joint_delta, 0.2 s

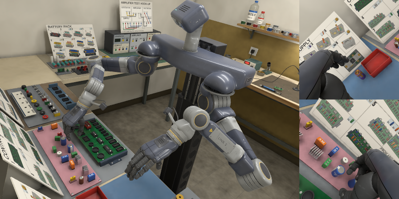R joints 54 75 -94 110 46 -68 54, 497 -166 71, -1 0 -100, 99 14 -1, 19, tips 15 23 124, 15 71 126, 6 44 74, -10 40 66, -22 40 59. L joints 73 62 -64 128 56 -84 27, 441 235 191, 19 -4 -98, -96 20 -20, 96, tips 15 12 123, 21 -106 124, 4 -106 125, -13 -107 122, -28 -104 102. Torso joints 560. Base. Camera 832 599 741, -62 -62 -48, -75 64 14

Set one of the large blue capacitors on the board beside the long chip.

R451493506443496522485501t501500500i500500500m500500500r500500500l500500499 L500500501501501499501500 B500500500
